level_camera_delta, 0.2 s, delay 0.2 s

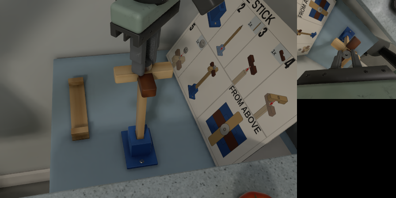R 11 307 357, 0 100 0, -54 0 -84, 25. Camera 574, 4 75 67, 100 -6 0

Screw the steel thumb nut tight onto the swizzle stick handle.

R500500500500597500476
